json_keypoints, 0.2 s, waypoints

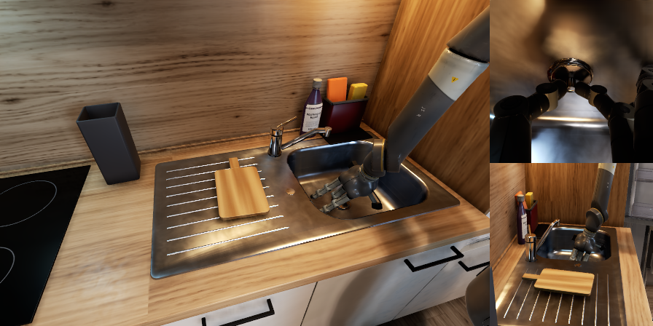R 584 2 765, 34 0 -94, 0 100 0, 9, tips 0 -18 175, 30 101 175, 0 14 178, -30 101 175. Camera 83 497 1416, 76 -19 -62, -25 -97 -1
{"arm": {"points": [543.4, 2.5, 878.3, 584.2, -12.1, 765.5, 584.2, 16.6, 765.4], "thumb": [0.0, -17.8, 175.3], "index": [30.3, 101.0, 174.6], "middle": [0.0, 14.1, 177.9], "ring": [-30.3, 101.0, 174.6]}}

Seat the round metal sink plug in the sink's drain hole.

{"arm": {"points": [543.5, 2.5, 879.2, 584.3, -12.1, 766.3, 584.3, 16.7, 766.3], "thumb": [0.0, -18.8, 175.3], "index": [30.3, 103.3, 173.4], "middle": [0.0, 15.2, 177.9], "ring": [-30.3, 103.3, 173.4]}}
